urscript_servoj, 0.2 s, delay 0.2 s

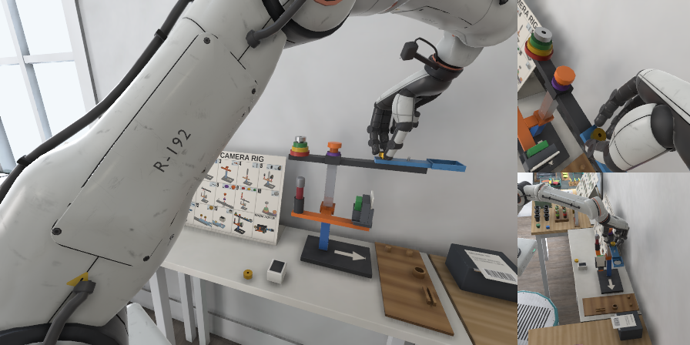R joints 19 32 59 9 92 -99, 727 -83 354, -2 3 -100, 66 75 1, 21, tips 29 45 177, 31 92 178, 2 82 178, -14 59 88, -31 57 79. Torso joints 472. Camera 74 -211 481, 72 62 -31, 65 -76 1
servoj([0.3308, 0.5605, 1.0257, 0.1503, 1.6122, -1.7299])
rq_move(216)
set_thumb([0.029, 0.045, 0.177])
set_index([0.031, 0.092, 0.178])
set_middle([0.002, 0.082, 0.178])
set_ring([-0.014, 0.059, 0.088])
set_little([-0.031, 0.057, 0.079])
set_torso([0.472])

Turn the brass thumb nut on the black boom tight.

servoj([0.3308, 0.5615, 1.0239, 0.1492, 1.6131, -1.7294])
rq_move(235)
set_thumb([0.013, 0.054, 0.176])
set_index([0.040, 0.076, 0.177])
set_middle([0.015, 0.087, 0.176])
set_little([-0.030, 0.057, 0.079])
